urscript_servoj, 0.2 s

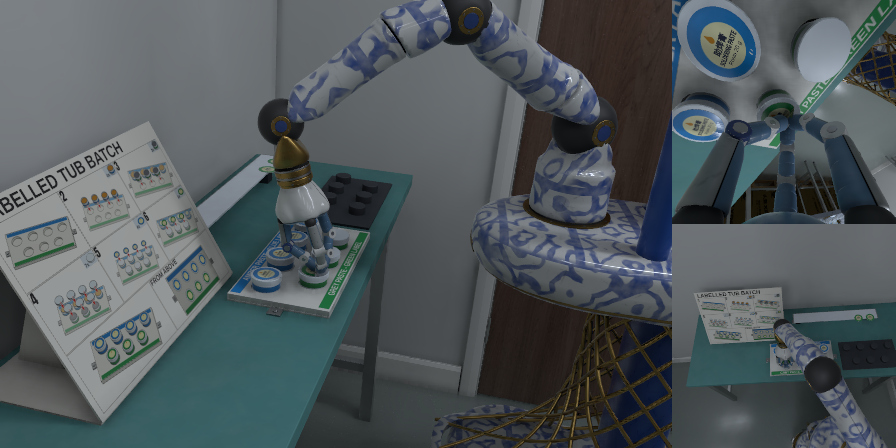R joints -31 50 -10 80 16 66 -163, 494 231 51, -27 1 -96, -96 3 27, 1, tips 0 -3 144, 7 10 146, -6 8 146. Torso joints 501. Base. Camera 308 1246 578, 14 -91 -40, -98 -18 6
servoj([-0.5342, 0.8718, -0.1711, 1.3998, 0.2744, 1.1470, -2.8504])
rq_move(253)
set_thumb([0.000, -0.003, 0.144])
set_index([0.007, 0.010, 0.146])
set_middle([-0.006, 0.008, 0.146])
set_torso([0.501])
set_base([0.000, 0.000, 0.0000])

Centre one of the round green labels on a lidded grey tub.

servoj([-0.5394, 0.8669, -0.1702, 1.4197, 0.2734, 1.1312, -2.8489])
rq_move(248)
set_thumb([0.000, -0.006, 0.144])
set_index([0.008, 0.010, 0.145])
set_middle([-0.008, 0.009, 0.146])
set_base([0.000, 0.000, 0.0001])
